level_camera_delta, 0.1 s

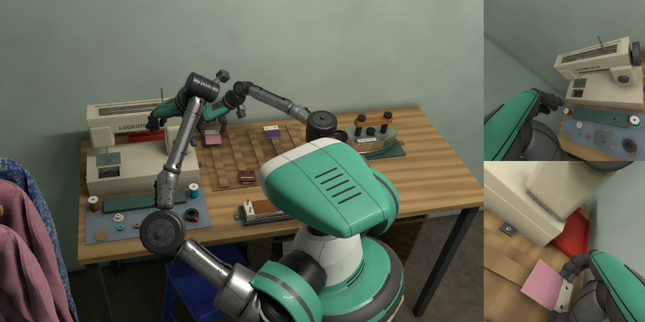R -65 1167 1440, -3 99 10, -99 -2 -12, 51, tips 15 14 124, 24 79 125, 7 80 125, -10 41 57, -21 41 52. L -139 830 1017, 0 100 0, 80 0 -60, 96, tips 15 12 123, 21 -106 124, 4 -106 125, -13 -107 122, -28 -104 102. Base. Camera 1986, 3 67 74, 100 -4 0

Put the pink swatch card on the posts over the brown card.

R500484499500500500485t502518498i499490499m500492499r499501500l500501499 L500500500 B500500500
